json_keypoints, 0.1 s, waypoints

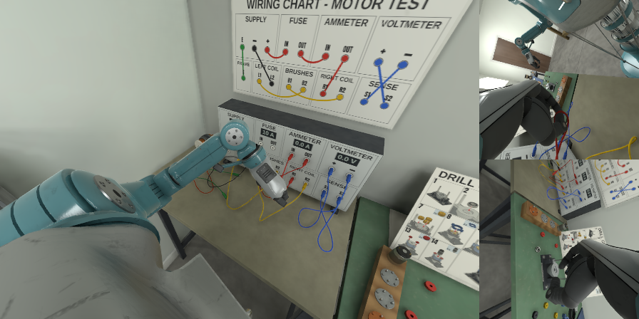R 376 -371 162, 30 -26 -92, 66 75 0, 11, tips 18 28 106, 17 66 108, 6 43 74. L 398 216 218, 41 -8 -91, 17 98 -1, 0, tips 17 -41 106, 20 -48 107, 6 -45 63. Base. Head 46 40. Camera 98 61 633, 53 55 -65, 72 -70 0
{"right": {"points": [340.6, -340.2, 272.8, 366.1, -382.6, 162.4, 386.6, -359.1, 162.5], "thumb": [17.9, 28.2, 106.4], "index": [17.4, 65.7, 107.8], "middle": [6.4, 43.0, 73.6]}, "left": {"points": [348.0, 225.2, 327.0, 399.5, 225.5, 218.2, 396.1, 205.8, 218.3], "thumb": [17.0, -40.7, 105.9], "index": [19.7, -48.1, 107.0], "middle": [6.4, -45.3, 62.5]}, "base": [0.0, 0.0, 0.000], "head": [0.798, 0.701]}

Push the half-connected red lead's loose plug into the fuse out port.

{"right": {"points": [339.3, -341.1, 272.9, 365.8, -382.8, 162.5, 385.5, -359.5, 162.6], "thumb": [18.4, 28.3, 106.7], "index": [17.4, 65.7, 107.1], "middle": [6.3, 43.3, 73.5]}, "left": {"points": [347.9, 211.1, 321.9, 399.8, 211.8, 213.2, 396.2, 191.3, 213.3], "thumb": [22.1, -65.6, 85.9], "index": [25.7, -26.1, 86.0], "middle": [6.3, -45.0, 63.1]}, "base": [0.1, -0.2, 0.001], "head": [0.788, 0.711]}
